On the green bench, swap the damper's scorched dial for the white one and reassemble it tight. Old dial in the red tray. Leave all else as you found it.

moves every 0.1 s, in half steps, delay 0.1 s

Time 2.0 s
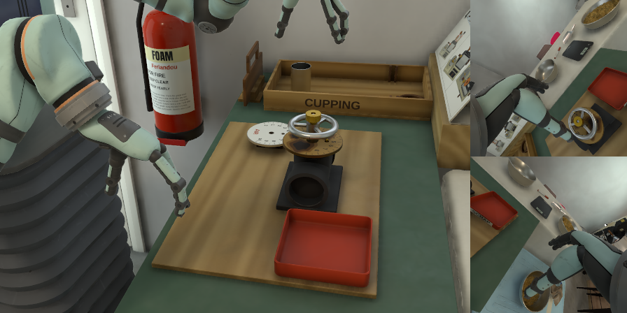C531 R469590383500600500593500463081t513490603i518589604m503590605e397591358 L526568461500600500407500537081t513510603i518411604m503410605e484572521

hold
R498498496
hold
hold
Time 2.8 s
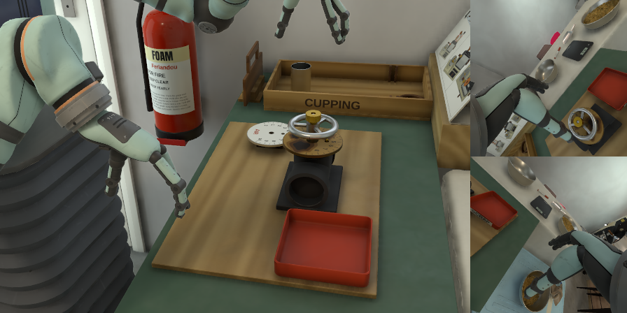C531 R469590382500600500593500463081t513490603i518589604m503590605e397590358 L526568460500600500407500537081t513512603i518411604m503410605e484572521

Lt499517489i500483489m500485490
Lt498514490i500486489m500485489
Lt499508492i500490491
Lm500494495
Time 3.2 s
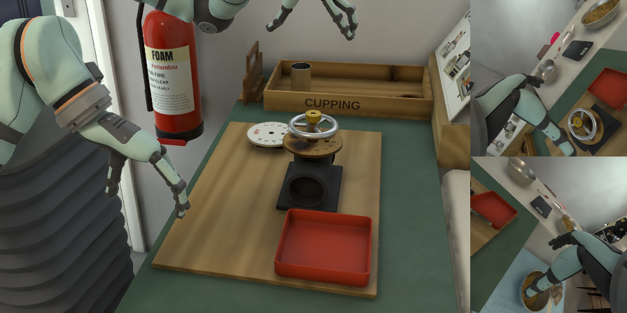C531 R469590382500600500593500463081t513490603i518589604m503590605e397590358 L526568460500600500407500537081t511529592i518394595m503394594e484572521

hold
Lt502500500i500503502m500501501
L498498500500502500500t502495505i500510507m500508506
L498502502500508500500t502490509i500513510m500512509
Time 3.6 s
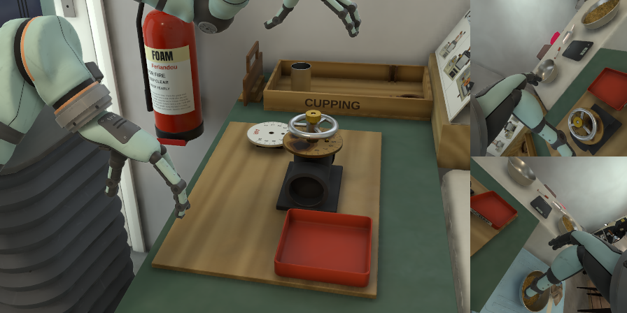C531 R469590382500600500593500463081t513490603i518589604m503590605e397590358 L527568460500600500407500537081t512530590i518392591m503391592e484572521

L498506504500514500500t501489509i500513509m500512509
L498510504500522500500i500513508m500512508
L498516504500528500500t500495503i500514506m500512506
L500520506500534500500t500495502i500514504m500513503
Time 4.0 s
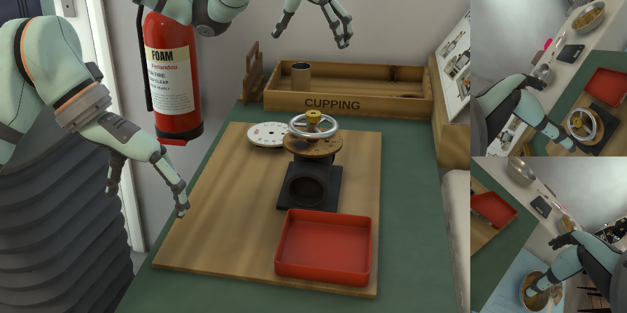C531 R469590382500600500593500463081t513490603i518589604m503590605e397590358 L527571461500600500415499552081t513519599i518409604m503407604e482575523

L500522506500538500500t500494503i500512502m500512502
L500522506500536498500t500492503i500510500m500511500
L500524504500536500500t500492503i500511500m500512500e486522499
L500522504500538500500t500488503i500509500m500512500e488518495
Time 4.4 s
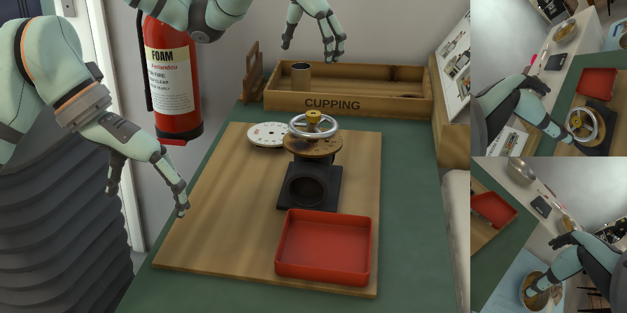C531 R469590382500600500593500463081t513490603i518589604m503590605e397591358 L527577462500600500433499574074t513510603i518425605m503422605e479580524

L500522506500538500500i500505500m500505500
L500520506500538500500t500489501i500503500m500505500
L500522506500536500500t500488500
L498522506500536500500t500490500
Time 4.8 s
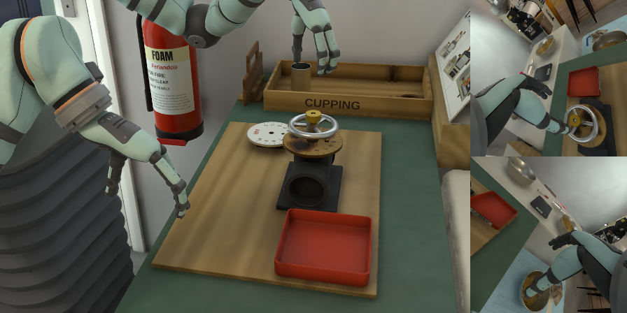C531 R469590382500600500593500463081t513490603i518589604m503590605e397590358 L528582463500600500454500589057t513500605i518430605m504429605e478581524

L498522506500538500500t500497500i500504500m500503500
L500522506500538500500t500502500i500501500m500501500e499502488
L500522504500536500500t500497500
L500520504500536500500t501486499i500508499m500504499
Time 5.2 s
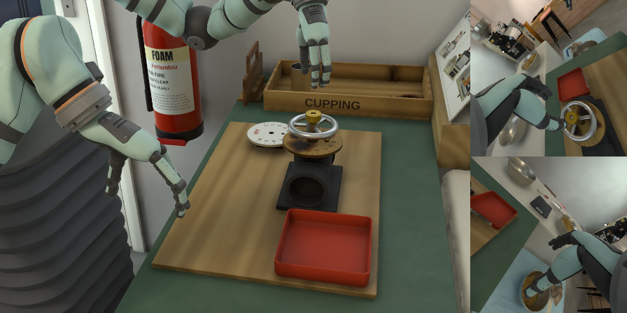C531 R469590382500600500593500463081t513490603i518589604m503590605e397590358 L528588464500600500485500599050t513494605i517432605m504432605e477582523

L500520506500536500500t500501500i500499500m500499500
L500522506500538500500t500500499
L500522506500538500500t499504500
L500520506500536498500
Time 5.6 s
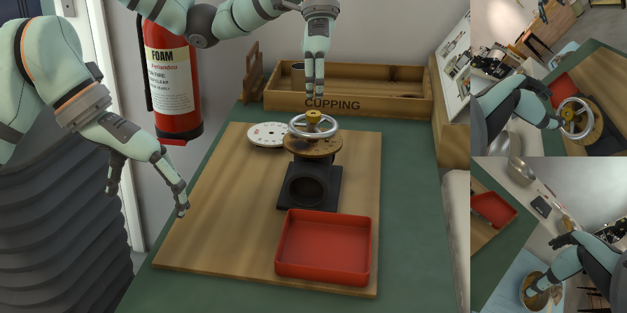C531 R469590382500600500593500463081t513490603i518589604m503590605e397590358 L529593465499600500511500599046t513491605i518433605m504432605e479581522

L500518504500532498500e509494481
L498516504500528500500
L498512502500522500500
L498504502500514500500
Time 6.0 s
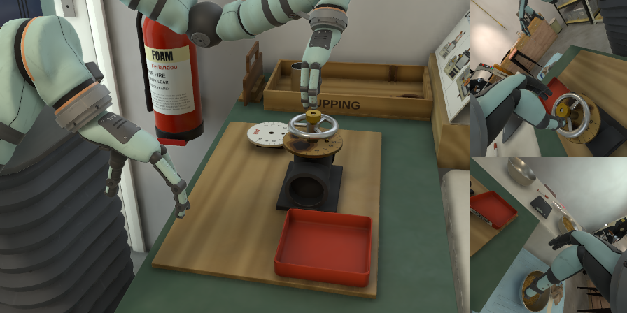C531 R469590382500600500593500463081t513490603i518589604m503590605e397591358 L529598466500600500536501593047t512491605i518432605m504431605e481579519

L498500502
hold
hold
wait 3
L496494500
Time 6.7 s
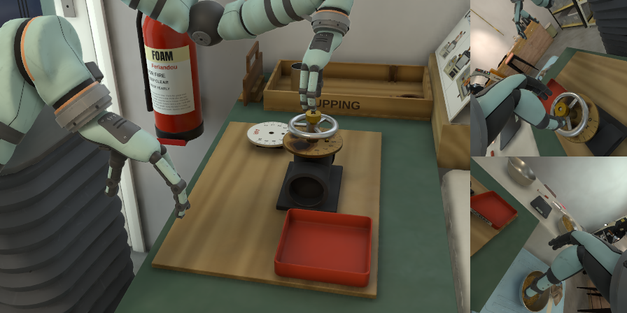C531 R469590382500600500593500463081t513490603i518589604m503590605e397591358 L529599466499600500538501592047t512491605i518432605m504431605e481578519

hold
hold
L496504500t500498500i500501500m500501500
L496514498t500494500i500505500m500505500
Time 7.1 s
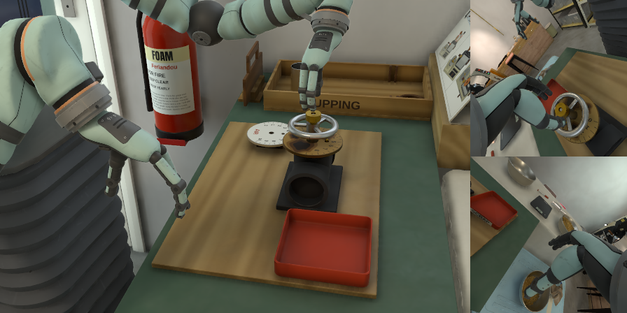C531 R469590382500600500593500463081t513490603i518589604m503590605e397591358 L529599466500600500538501593047t512491605i518432605m504431605e481578519

L498524498502502498500
L498530500t500495500i500505500m500505500
L498524500500500500500t500496500i500505500m500505500
L498516500t500496500i500505500m500505500
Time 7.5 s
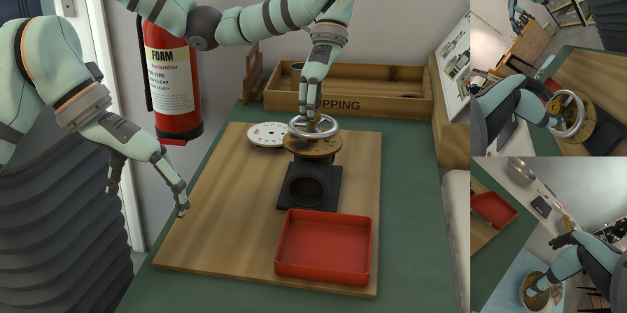C531 R469590382500600500593500463081t513490603i518589604m503590605e397591358 L529605466500600500539500592036t513485605i517437605m504436605e479580518

Lt500496500i500505500m500505500
Lt500495500i500506500m500505500
Lt500495500i500506500m500505500
L498498500t500495500i500506500m500505500
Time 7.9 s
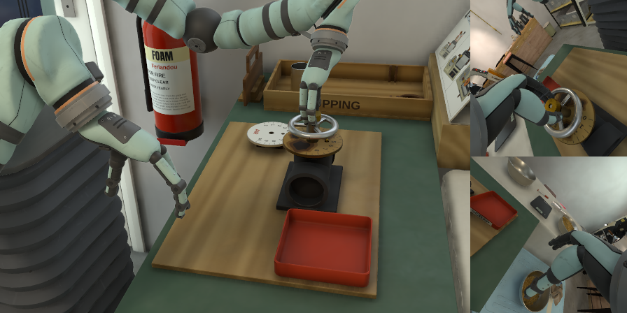C531 R469590382500600500593500463081t513490603i518589604m503590605e397591358 L529606466500600500539500592024t513480605i518444606m504443605e479581517

Lt500500499i500501500m500505500
Lt501489497i500508498m500503499
Lt502477493i499514495m500506497
Lt502473490i499517493m500507496
Lt502474491i499516494
L498496500t502472489i499517493m501508496
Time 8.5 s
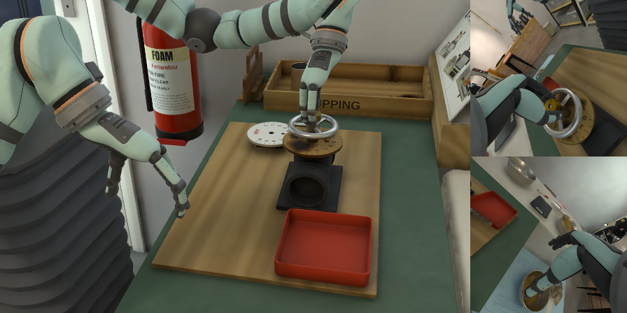C531 R469590382500600500593500463081t513490603i518589604m503590605e397591358 L529607466500600500539500592020t514478604i517446605m503445605e479582517

L500496500500496500500t502472489i499518493m501509497
L500496500500484500500
L500496500500468500500e482520503
L500496500500462500500
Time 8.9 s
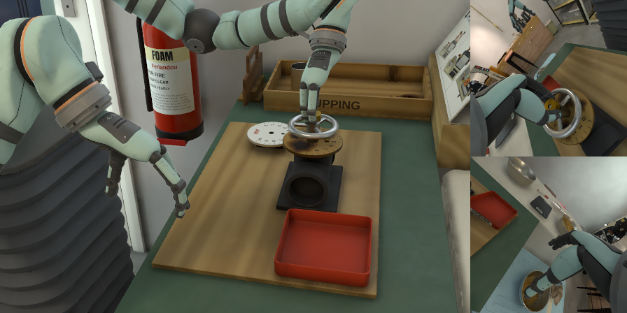C531 R469590382500600500593500463081t513490603i518589604m503590605e397591358 L529607466500600500530500595019t513477604i517446605m504445605e477584518

L500496498500464498500
L502496500500476498500i500517493m500511495
hold
hold
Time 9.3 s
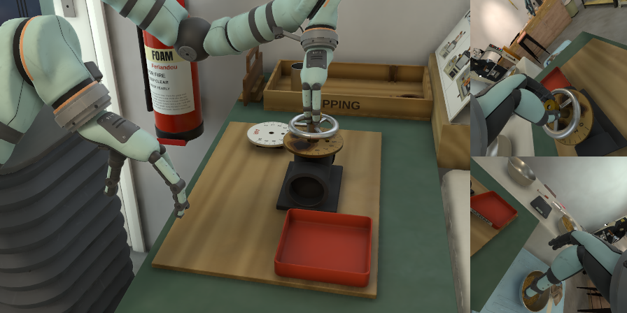C531 R469590382500600500593500463081t513490603i518589604m503590605e397590358 L529607466500600500511500599019t511477604i517447605m503444605e474587520

hold
L500496500500486500500t506468486i499519492m501512495
L500496500500474500500t506465483i499521490m501514494
L502496500500472500500t507464482
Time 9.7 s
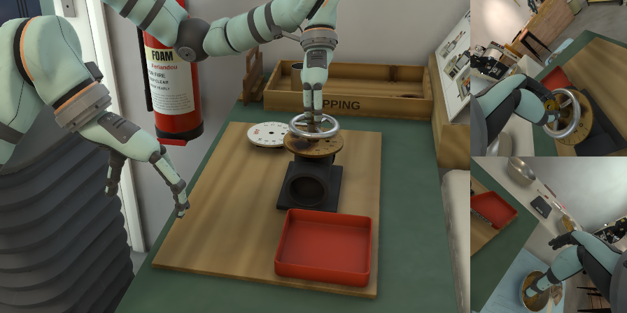C531 R469590382500600500593500463081t513490603i518589604m503590605e397590358 L529607466500600501506499600018t511477604i518448605m503444605e473588520

L502496500500472500500
L502496502498482500500i499521490
hold
L502496502500498498500
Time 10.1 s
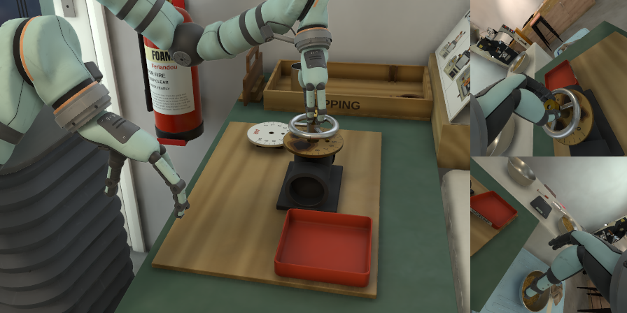C531 R469590382500600500593500463081t513490603i518589604m503590605e397590358 L529607465499600500488500599018t513477604i517448605m503444605e470590521

hold
hold
hold
L500496502500492500500t501468485i500521491m501511495e497504492
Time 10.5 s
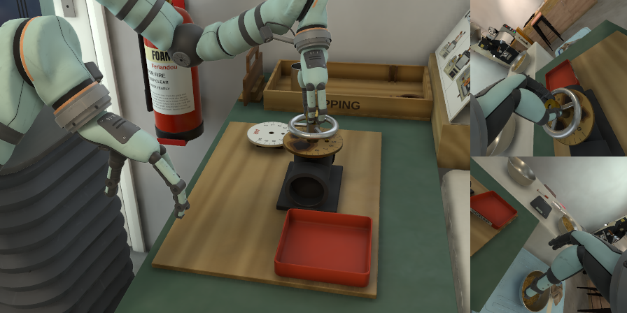C531 R469590382500600500593500463081t513490603i518589604m503590605e397590358 L529607465500600500488500599017t516476604i517447605m503445605e470590521

L500496502500484500500t499475490i500517493m501509496
L500496502500478500500t497479493i500514495m501507497
L500496502500468500500t496485495i499510497m500505498
L500496502500442500500i500510497m500506498e473524494
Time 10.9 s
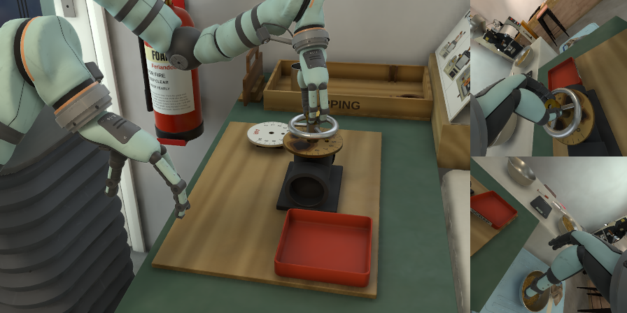C531 R469590382500600500593500463081t513490603i518589604m503590605e397591358 L529607465500600500477500597018t516477604i518447605m503445605e468592521

L500496502500416500500t498486496i499508497
L502496502500406500500t498488497m501506498e462530473
L502498502500404500500t499489497i499507497
L500496504500404500500i499507498e475516460
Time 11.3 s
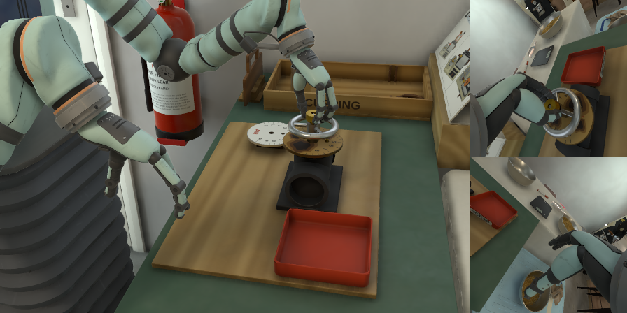C531 R469590382500600500593500463081t513490603i518589604m503590605e397591358 L529607465499600500428499570020t513478604i518446605m503444605e461598518

L498496506502404500500t499489497i499506498m500505498e494504468
L498498506502404500500t499490498e510492477
L498498506502406498500t499491498e520484472
L498496506502418498500e513484455
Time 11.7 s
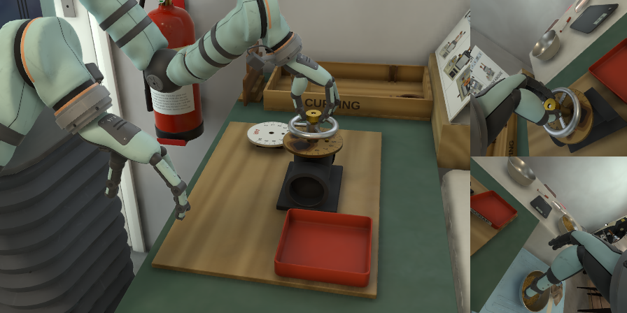C531 R469591382500600500593500463081t513490603i518589604m503590605e397591358 L530607465499600500400499503020t513477604i518445605m504443605e459599510

L496496506500434500500
L496496506500462500500t498491498
L494496504502486500500
hold
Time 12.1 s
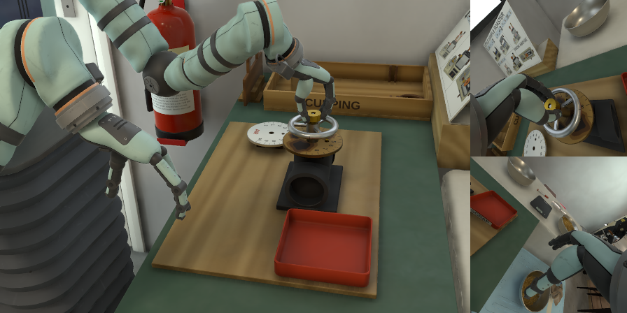C531 R469591382500600500593500463081t513490603i518589604m503590605e397590358 L530606465500600499410500456020t514477604i518445605m504443605e459597500

hold
L496496504500506502500t498494499i499505499m500504499
L496494504500512502500t499498500i500502500m500501500
L494494504502528500500t500501500i500499500m500499500e513500537
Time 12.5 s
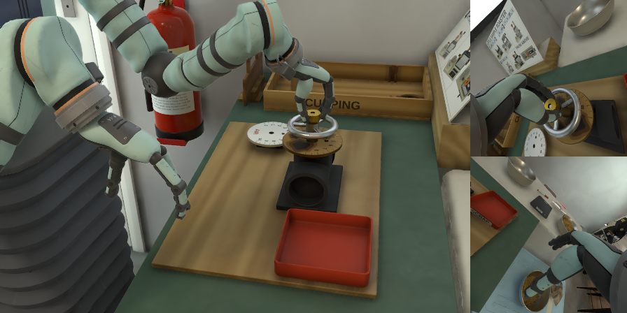C531 R469591382500600500593500463081t513490603i518589604m503590605e397590358 L530606465500600499410500456021t514478605i518445605m503443605e459597500

L494494504502546500500m500499500
L496496504500568502500t500502499i500499499m500499499
L498496502498588502500t500502500i500499500m500498500e528482604
L496498500500596502500t500504500i500497500m500496500
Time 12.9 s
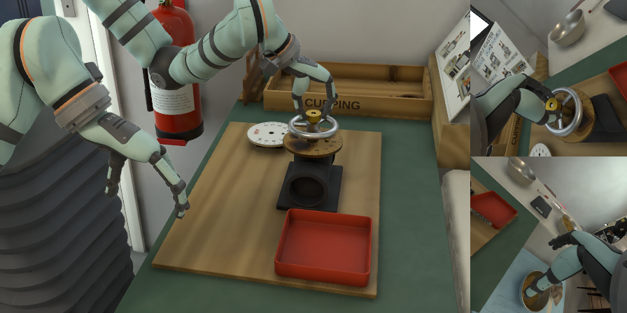C531 R469590382500600500593500463081t513490603i518589604m503590605e397590358 L529606465500600500400500495025t514479604i518442605m503441605e464596517

L496498500500598502500m500498500
L498498502498598502500
L498498502498598502500t499501500
L498496502498598500500e524470528
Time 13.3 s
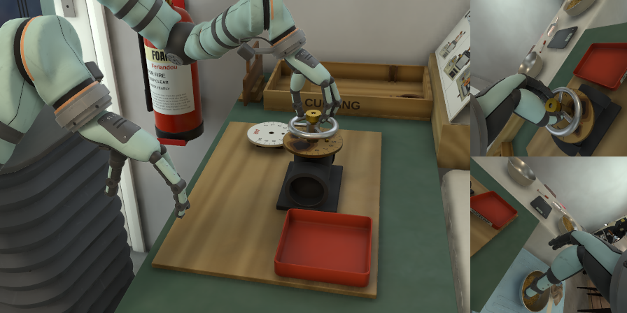C531 R469590382500600500593500463081t513490603i518589604m503590605e397590358 L529606465500600501417499556031t514482605i518439606m503439605e467591530

L498496502498596500500
L498496502498596500500i499499500e533468489
L498496502498596500500
L498496502500596500500
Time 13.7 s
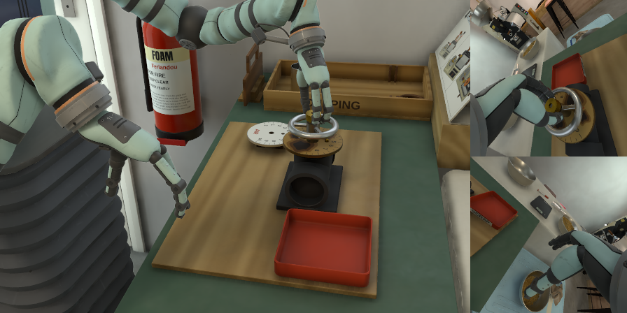C531 R469590382500600500593500463081t513490603i518589604m503590605e397591358 L529606466500600501476499597031t513483605i518439606m503439605e474584533

L498494502500596500500
L498494500500594502500e545450436
L498496500500592500500
L498496500500582500500
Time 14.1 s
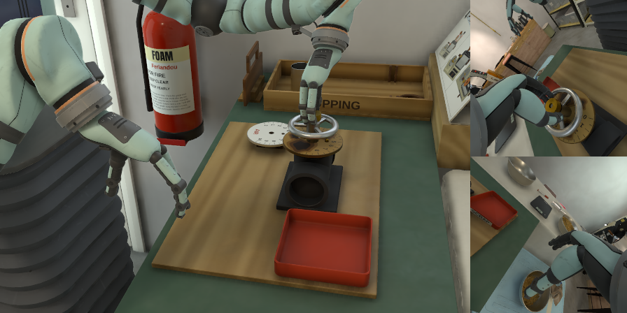C531 R469591382500600500593500463081t513490603i518589604m503590605e398591358 L529606466500600500556500583031t513483605i517438605m503439605e485571520

L498494502502566500500
L496494502502538498500
hold
hold
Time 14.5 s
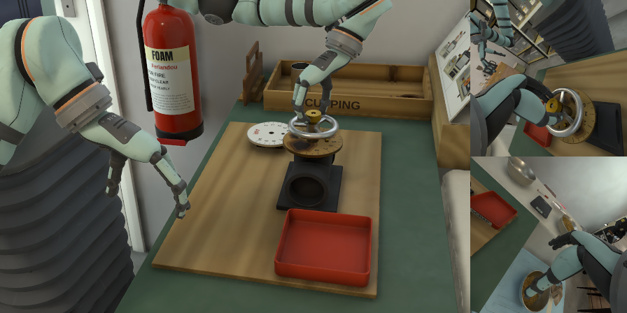C531 R469591382500600500593500463081t513490603i518589604m503590605e398591358 L529606466500600500584500554031t513483605i517438605m503439605e488565513

L498498502
hold
Lt500497500i500503500m500503500
L498496500500496500500t500495500i500506500m500505500
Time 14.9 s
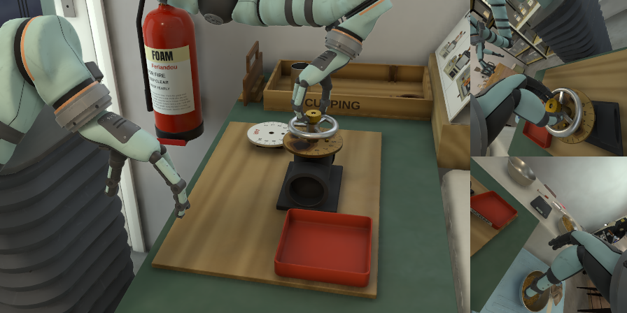C531 R469590382500600500593500463081t513490603i518589604m503590605e397591358 L529606466500600500584499554031t513483605i517438605m503439605e488565513

L496496500500490500500t500495500m500505500
L496498500500474500500t500495500i500506500m500505500
L496498502500456500500t499500500i500506500m500505500
L496496502500434500500t500498499i500502499m500501499
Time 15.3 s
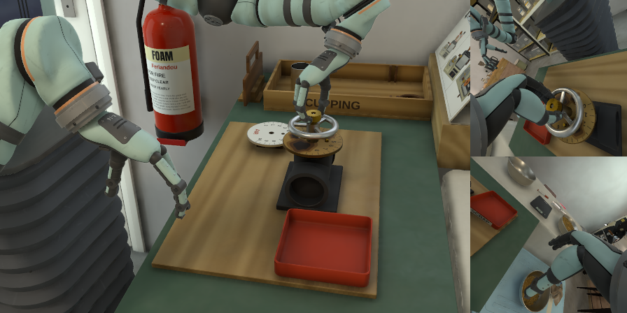C531 R469590382500600500593500463081t513490603i518589604m503590605e397591358 L529606466500600501575499566023t513480605i517444606m503444606e487569518

L498498500500414500500t501493499i500504499m500501499e464552557
L498498502498406500500t502488497i500505498m500502498
L498498502498404500500t502487497i500507498m500504499
L498498500498404500500e457542541
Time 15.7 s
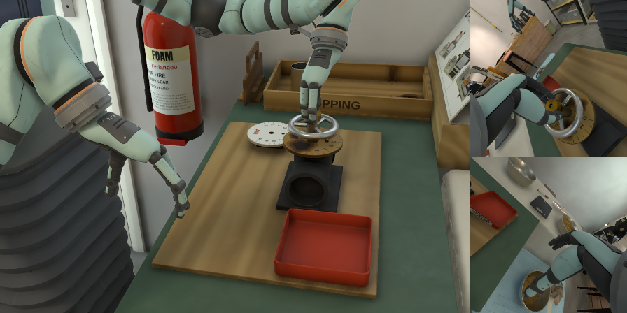C531 R469590382500600500593500463081t513490603i518589604m503590605e397591358 L529606466500600501519499598021t512478604i518444606m503443605e478579531

L498498500500406498500t502490498i499508498
L498498500500406498500e465534517
L498498500500404500500
L500498500500404500500e477528486
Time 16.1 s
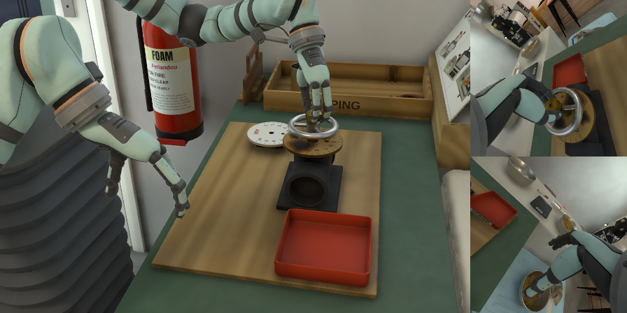C531 R469590382500600500593500463081t513490603i518589604m503590605e397591358 L529606466500600501457499590021t513477604i518444606m503444606e472585535

L500498500500406500500
L498498500500404500500
L498498500500404498500e484532427
L500496502500404498500
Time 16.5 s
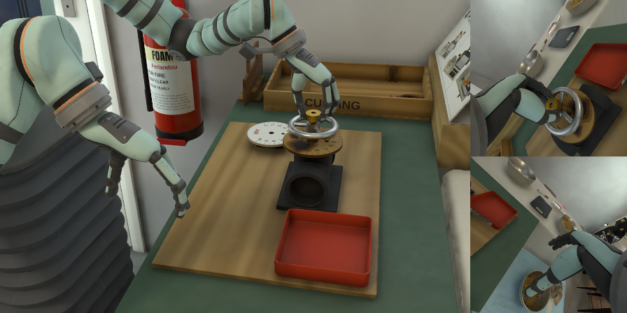C531 R469590382500600500593500463081t513490603i518589604m503590605e397590358 L530606465499600500407499538021t514478605i518444606m503444605e468591529

L500496502500404500500
L498498502502404500500
L498498502502408500500
L498498502502418500500t499489497
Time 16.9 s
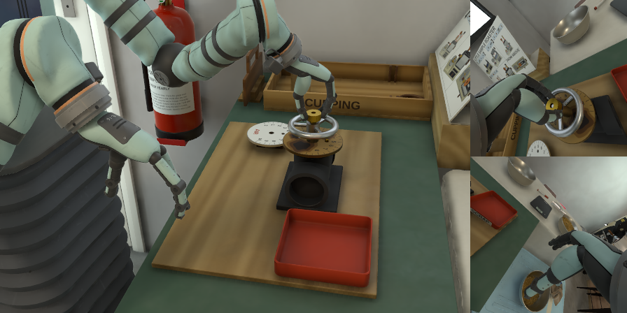C531 R469591382500600500593500463081t513490603i518589604m503590605e397591358 L530606466500600499406499465021t514478605i518445606m503445605e462597506

L498498502502434500500e494476422
L496496500502462500500
hold
L498498502
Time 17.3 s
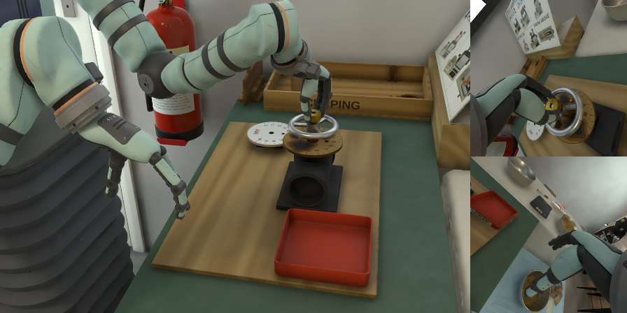C531 R469591382500600500593500463081t513490603i518589604m503590605e397590358 L530606466500600500434500425021t513478605i518444606m503445605e459593489

L498498502500500500500
hold
Lt499492498i500506498m501503499
L498496502500506500500t500498500i500502500m500501500
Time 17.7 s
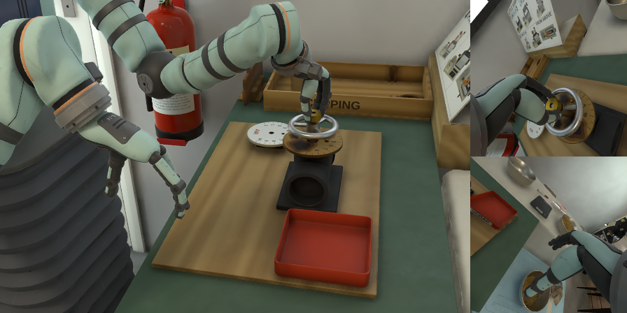C531 R469591382500600500593500463081t513490603i518589604m503590605e397590358 L530606466500600500435500424021t513478604i518444606m503444605e459593488

L496496500500512500500t500501500i500499500m500499500
L496498500500526502500t500501500i500499500e511508535
L498498500500544502500t500502500i500498500m500498500
L500498500498568500500t500503500i500498500m500498500
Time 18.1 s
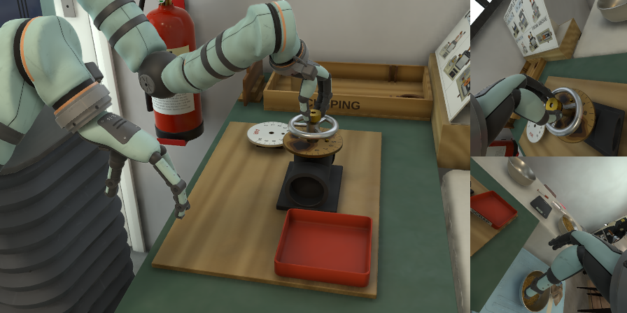C531 R469591382500600500593500463081t513490603i518589604m503590605e397590358 L530606466500600500427500432024t514479605i518442606m503443606e460594492

L498498502498586500500t500505500i500495500m500495500
L496496502500594500500t499503500i500496500e531488624
L498496502498596500500
L498498502498596502500i500500499m500499500
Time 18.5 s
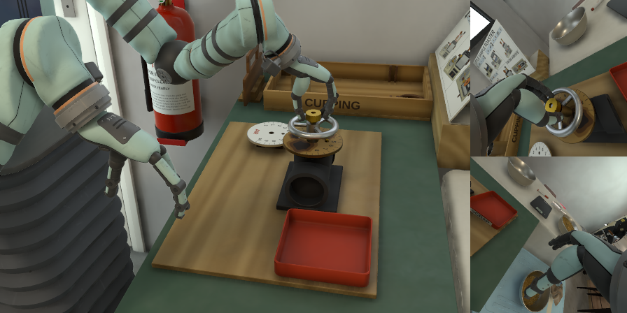C531 R469590382500600500593500463081t513490603i518589604m503590605e397591358 L530606465500600501400500495033t513483605i518438606m503438606e467593521

L496496502498596502500
L496496502498596502500
L498496502498596500500
L500494502498596500500e518472523
